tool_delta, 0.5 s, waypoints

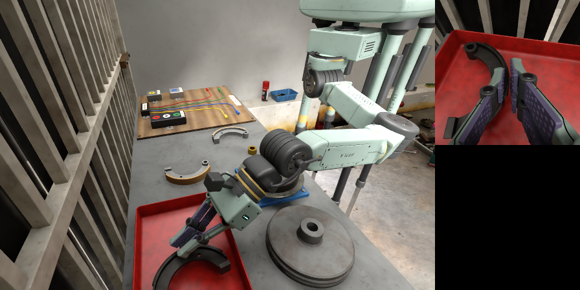R -70 378 242, -74 57 -34, -42 0 91, 7. Base. Camera 427, -2 55 83, 100 3 0

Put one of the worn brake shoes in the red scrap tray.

R480500514500500500515 B500500500
